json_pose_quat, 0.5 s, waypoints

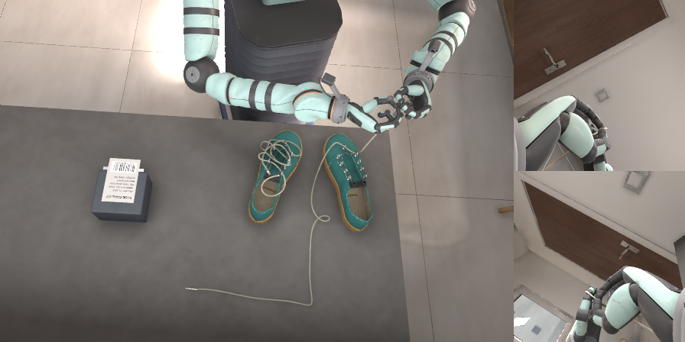R 552 92 295, -7 94 33, 99 9 -6, 0, tips 14 33 90, 16 43 91, 6 37 54. L 554 80 310, 16 -93 34, -99 -17 2, 0, tips 15 -32 91, 16 -44 92, 5 -37 57. Base. Camera 917 -356 1014, -36 14 -92, 23 97 6
{"right": {"position": [0.552, 0.092, 0.295], "rotation": [0.614, -0.409, -0.412, -0.535], "gripper": 0.000, "thumb": [0.014, 0.033, 0.090], "index": [0.016, 0.043, 0.091], "middle": [0.006, 0.037, 0.054]}, "left": {"position": [0.554, 0.080, 0.310], "rotation": [0.533, 0.443, -0.365, 0.621], "gripper": 0.000, "thumb": [0.015, -0.032, 0.091], "index": [0.016, -0.044, 0.092], "middle": [0.005, -0.037, 0.057]}, "base": [0.000, 0.000, 0.000]}

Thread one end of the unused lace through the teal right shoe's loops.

{"right": {"position": [0.553, 0.092, 0.297], "thumb": [0.015, 0.037, 0.088], "index": [0.017, 0.038, 0.089], "middle": [0.006, 0.038, 0.054]}, "left": {"position": [0.549, 0.108, 0.309], "rotation": [0.525, 0.445, -0.371, 0.624], "gripper": 0.006, "thumb": [0.015, -0.026, 0.091], "index": [0.015, -0.053, 0.092], "middle": [0.005, -0.036, 0.060]}}
